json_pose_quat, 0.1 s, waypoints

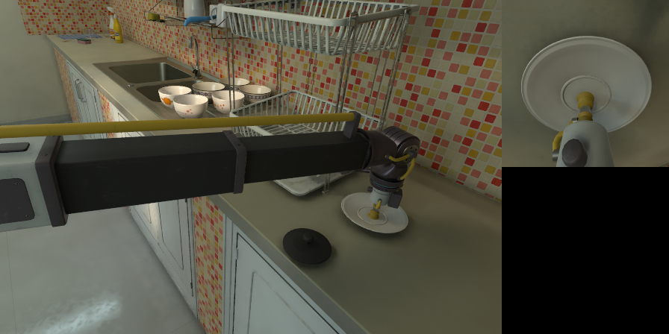R 945 -257 848, 0 0 -100, 86 51 0, 0. Camera 358 -513 1296, 54 67 -50, 80 -60 6
{"arm": {"position": [0.945, -0.257, 0.848], "rotation": [0.000, 0.495, 0.869, 0.001], "gripper": 0.000}}

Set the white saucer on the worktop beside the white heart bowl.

{"arm": {"position": [0.937, -0.251, 0.868], "rotation": [0.003, 0.494, 0.869, -0.001]}}
